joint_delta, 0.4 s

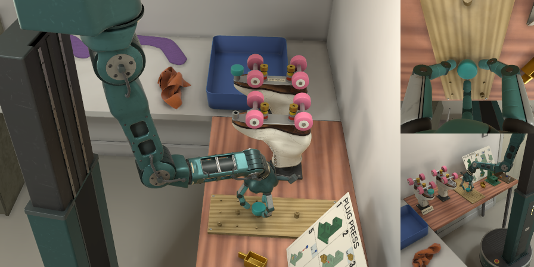R joints -29 4 80 29 -55 130, 382 219 53, 0 0 -100, -38 -93 0, 51, tips 0 -34 153, 30 17 152, -29 17 152. Torso joints 830. Base. Camera 466 -884 1261, -18 75 -64, 98 22 -2

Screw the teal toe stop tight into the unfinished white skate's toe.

R500503480507515489501i500500500m501499500 B500500500
